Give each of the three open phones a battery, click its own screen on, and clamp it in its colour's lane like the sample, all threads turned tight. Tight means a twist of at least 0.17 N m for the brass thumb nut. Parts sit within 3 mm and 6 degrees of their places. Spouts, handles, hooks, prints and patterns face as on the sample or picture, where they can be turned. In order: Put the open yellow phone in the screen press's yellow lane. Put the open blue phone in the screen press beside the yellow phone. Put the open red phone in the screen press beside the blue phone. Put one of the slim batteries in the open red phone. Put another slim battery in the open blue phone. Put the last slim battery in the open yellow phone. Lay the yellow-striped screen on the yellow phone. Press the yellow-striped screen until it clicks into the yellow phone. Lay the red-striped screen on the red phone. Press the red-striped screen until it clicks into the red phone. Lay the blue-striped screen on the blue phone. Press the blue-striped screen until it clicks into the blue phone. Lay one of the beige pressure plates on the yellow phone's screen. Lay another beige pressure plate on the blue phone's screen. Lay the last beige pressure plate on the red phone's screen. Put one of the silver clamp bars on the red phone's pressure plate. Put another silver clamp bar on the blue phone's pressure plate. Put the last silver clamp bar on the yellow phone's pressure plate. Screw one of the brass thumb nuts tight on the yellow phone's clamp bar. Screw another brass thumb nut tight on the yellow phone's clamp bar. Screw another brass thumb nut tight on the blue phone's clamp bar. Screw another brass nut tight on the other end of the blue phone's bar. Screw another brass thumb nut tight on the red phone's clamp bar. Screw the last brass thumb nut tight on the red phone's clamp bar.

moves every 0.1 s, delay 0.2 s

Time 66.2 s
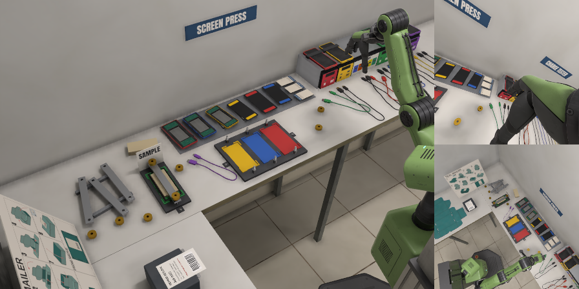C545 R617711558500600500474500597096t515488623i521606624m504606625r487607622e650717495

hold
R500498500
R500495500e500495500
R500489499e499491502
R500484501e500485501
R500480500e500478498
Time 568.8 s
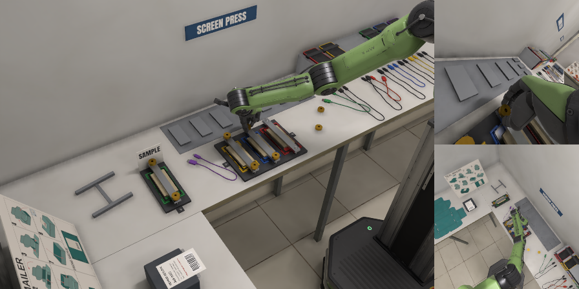C545 R526773546500600500553500584020t507529623i524564625m507566625r490543556e584709529

R501500500498474501500t505492500i500507500m500506500r500498504
R501500500498468501500t505494500i500505500m500503500r500497506
R500500500499468500500t505496501r500498508
R500500499500468500500t503500501i500500501
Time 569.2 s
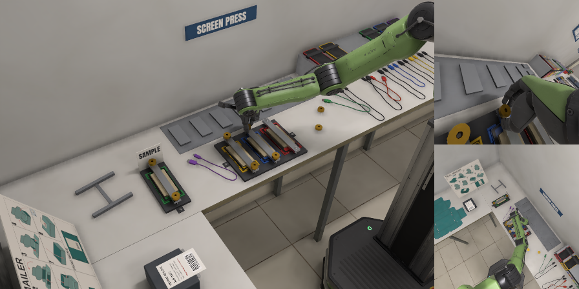C545 R526773546499600498529502596031t510524624i524570625m507571625r490542557e590713534

R500500498501467500500t502501501r500500504
R500500499502467500500
R500501499503468500500t501500500r500500502
R500501499504468500500
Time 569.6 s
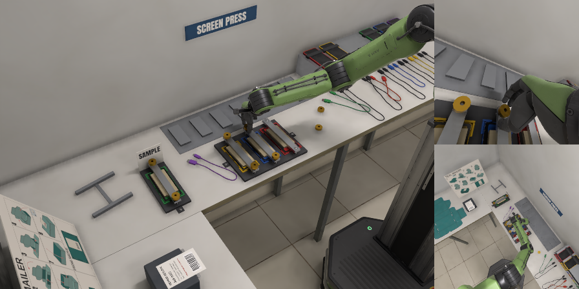C545 R526773546501600499479501598034t514522624i524571626m507571625r490540565e601716544

R499500498505470500500t501505500i500495500m500497501
R500500498503481500500t501512500i500489500m500489501
Ri500494500m500489500
Rt500505500i500493500m500494500
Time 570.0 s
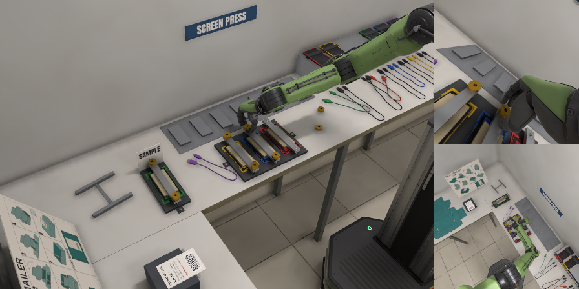C545 R526773545500600505438496579030t515524625i524568626m507570625r490540566e609716553

Rt500507498i499494498m499496498
Rt502521493i498487496m499490495r500500498
Rt504533486i497482493m499484492r500500497
Rt505535484i497481493m499483492
Rt505536483i496479492m499482491r500500497
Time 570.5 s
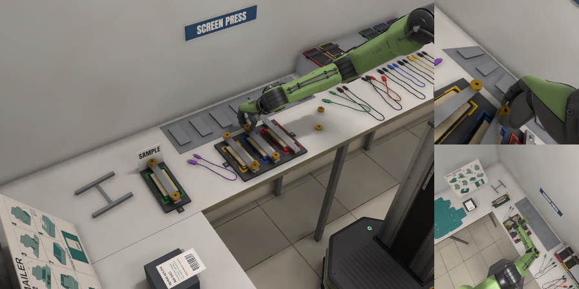C545 R526773545500600505437496577019t514529625i524564626m506563626r490540565e610716554

Rr500500497
R500500500500502500500
R499500501498511500500r500500497
R499500501496522500500
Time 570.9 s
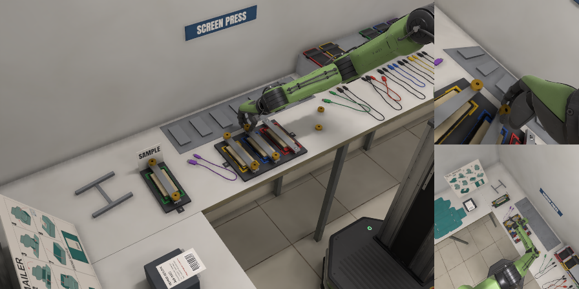C545 R526773545500600505437496577017t514531624i524563626m505563625r490540562e610716554

R498500501496527500500t508535484m501483492r500501497
R498500500496526500500t510534485
R499500500498516500500t512533486i498483494m500483493r500501498
Rt515532487i498485494m499483493r500501498
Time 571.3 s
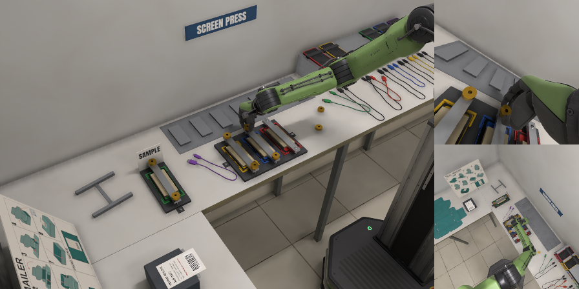C545 R526773545500600501460500592017t509530624i523561625m505563625r490541559e605717549

R500499499500501500500t516531488i497486495m498484494
Rt516529489i496487495m499485494r500501499
Rt516528490
Rt517527490i497487495m499486494
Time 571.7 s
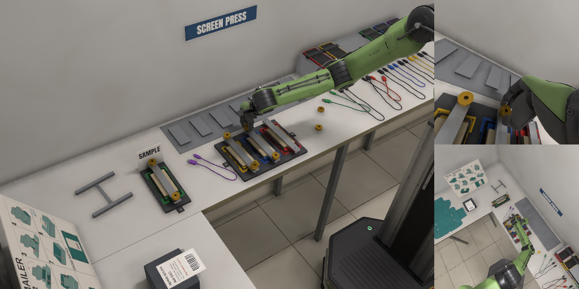C545 R526773545500600499473501596017t508530624i525560625m507564625r490542556e603717546

hold
R499500499499506500500t517527490i498488495
R499500499499516500500t518527490
R499500499498523500500t518528489i497487495
R500500500499525499500t509530487i497486495m500483493
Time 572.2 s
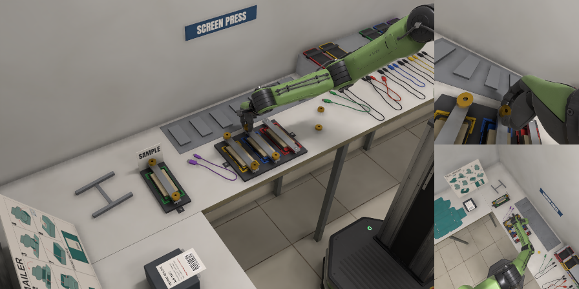C545 R526773545500600498479502598018t510529624i524561625m505564625r490543556e602717546

R503500499500525499500t497525488i497485494m500479490
R504499496500525499500t493513494m500483492
R504500495501525499500
R504500495501525499500t493511495i499489496m498484493
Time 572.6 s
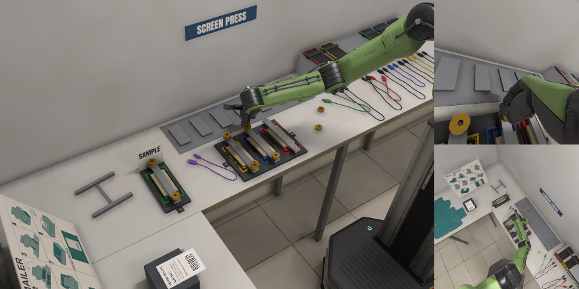C545 R525773547499600497515503599000t527550617i522555623m507561625r490543556e595715539

R504499493501519499500t495507497i499491497m498486494r500500501
R503499492t492493503i501500499m499496498r500499504
R503500492500502500500t489477506i501510500m500507500r500499505
R504500492t489471507i502514501m501511500r500497507
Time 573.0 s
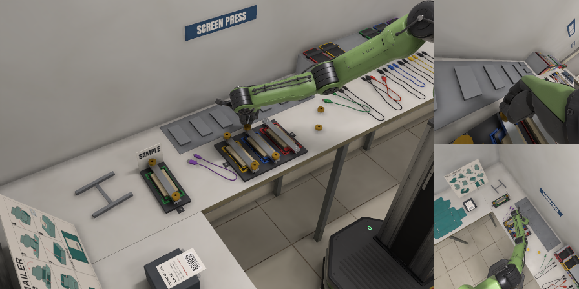C545 R525773547499600499544501590000t527551618i522557625m506561625r490543556e587711532

R504500492500500499500t487466507m501511500r500498507
R504501492t485462507m500506501r500499505
Rt483459506
R504503492t481458504i500501500
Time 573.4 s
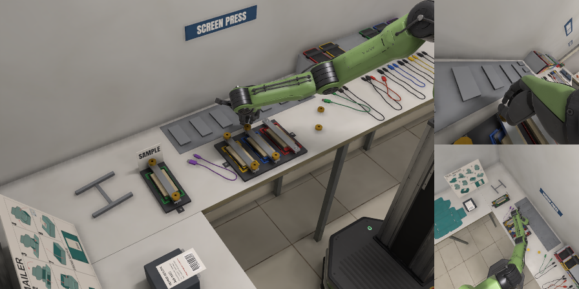C545 R525773547499600500545501589008t528546618i524569625m506570625r490540563e587710532

Rt492489500m500499500
R500500502500500500500t501510500
Rt505517501
R501500501
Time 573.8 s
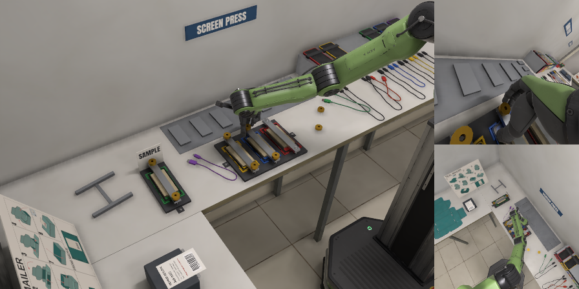C545 R526773544500600499544501590052t510505624i524571625m506572626r490540566e587711531

hold
R500499499
R500493499500500500500
R501487500501499500500
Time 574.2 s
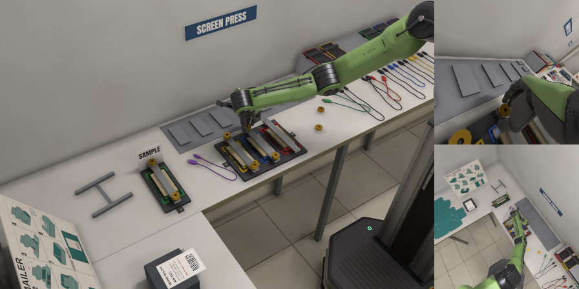C545 R526773545500600499545500589035t514521625i524571625m506571626r490540566e587711531

R508487501503494500500
R517490502504489501500
R525496503504485502500
R530502504504484502500t500499500i500502500m500502500
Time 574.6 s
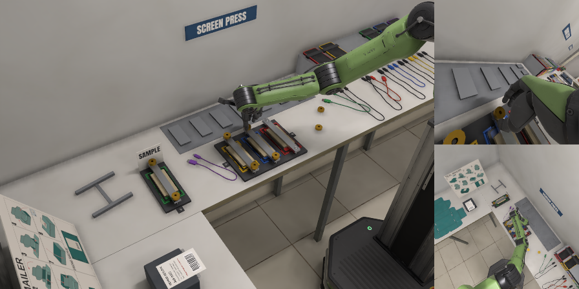C545 R528769546500600502539498592035t515522625i524571625m506571626r490540566e589712534

R537504504504484502500
R543503504504484502500
R547502504503485501500
R549502504502487500500
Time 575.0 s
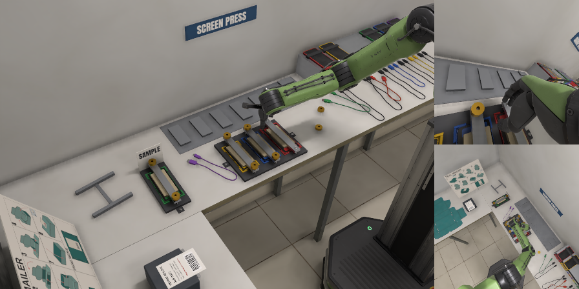C545 R540769547495600507519494598037t515521625i524573625m506573626r490540566e606718547

R548505504501490499500
R548508504500491498500
R548509505499492497500
R548509506498493497500
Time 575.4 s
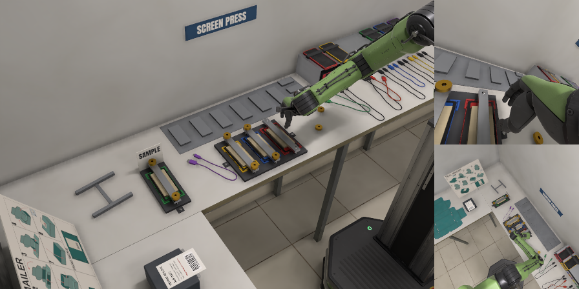C545 R562770549493599510499490600038t514521625i524573625m506573626r490540566e625717562

R547510507497493497500
R546509507496494497500
R538507506497495497500
R527505504497497497500
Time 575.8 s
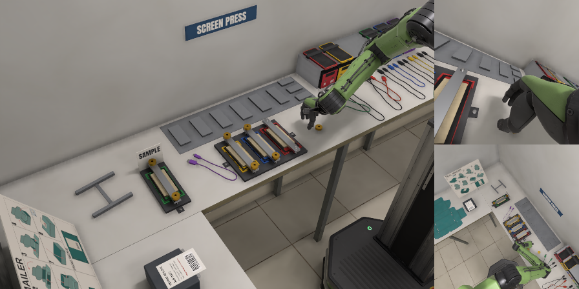C545 R583774552495600507487493599038t514521625i524573625m506573626r490540566e641710572

R514503501
hold
R500500499500500500500
hold
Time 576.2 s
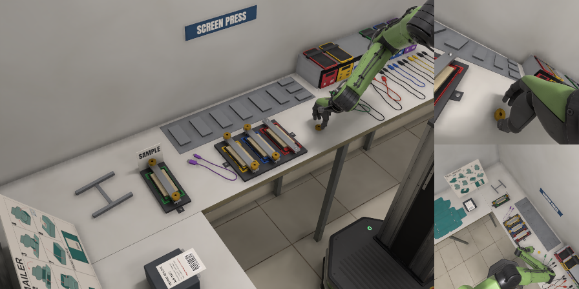C545 R596776554498600502482497598038t514521625i524573625m506573626r490540566e649704578

R500501500
R500505500499500499500
R500509499
R500510499499500498500
R500508500
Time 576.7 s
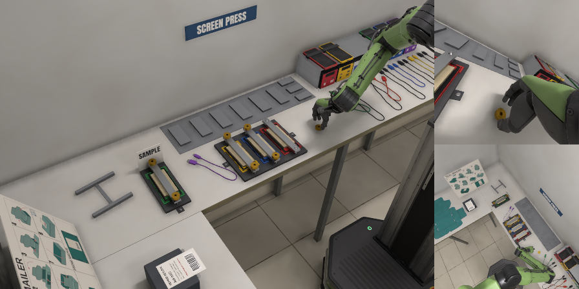C545 R595777554499600502481498598038t514521625i524573625m506573626r490540566e649704577

R500506500499500499500
R501505500
R500504500
R500503500
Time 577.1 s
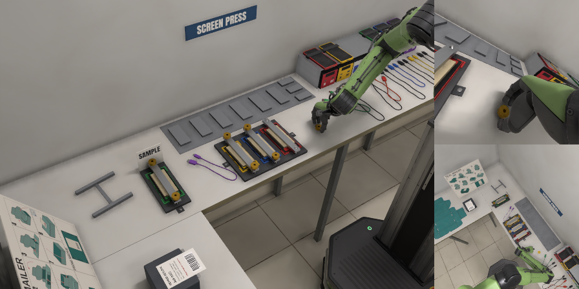C545 R595781553501600501481499598038t514521625i524573625m506573626r490540566e650706576

hold
hold
Rt501505500i500495500m500495500
Rt501506500
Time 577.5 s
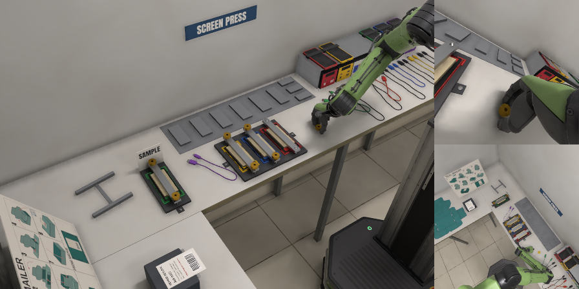C545 R596782553501600500481500598038t514521625i524573625m506573626r490540566e650707575

Ri500495500m500494500
Rt500505500i500494500m500494500
Rt500505500i500495500m500494500
Rt500505500i500494500m500494500
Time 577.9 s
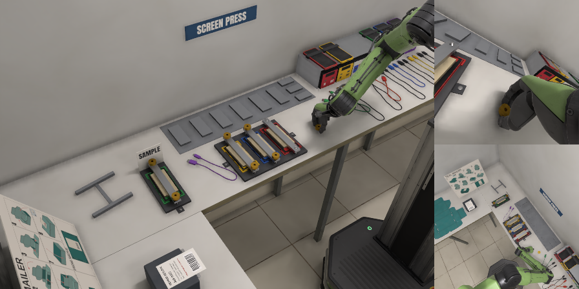C545 R596782553501600500481500598027t515526625i524568625m506568626r490540566e650707575

Rt500501499i500499499m500499499
Rt500506498i499497499m500498498r500500499
Rt501511497i499496499m500496498r500500497
Rt501513497i499495499m500495498
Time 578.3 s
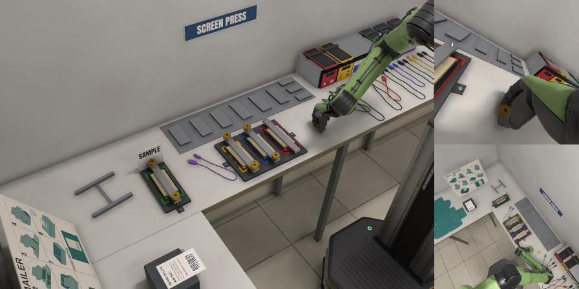C545 R596782553501600500481500598023t515527625i524564625m506564626r490540566e650707575

Rr500500497
Ri499494498m500493498r500500497
hold
Rr500500497
